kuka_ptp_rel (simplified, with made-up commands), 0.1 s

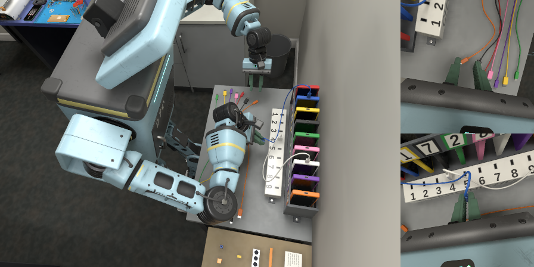R joints 74 12 -94 110 24 -95 96, 416 14 89, 58 0 -81, 0 -100 0, 6. L joints 64 69 -71 117 88 -61 -49, 370 255 96, 1 -44 -90, -100 0 -1, 26. Torso joints 492. Base. Camera 425 -454 1025, -23 44 -87, 97 20 -16

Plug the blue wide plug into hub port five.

R: PTP_REL {A1 0.19, A2 -0.09, A3 0.27, A4 -2.27, A5 0.34, A6 1.79, A7 -1.20}
R: GRIP(0.0)
L: PTP_REL {A1 1.35, A2 0.48, A3 -1.71, A4 0.19, A5 -0.75, A6 -0.07, A7 0.32}
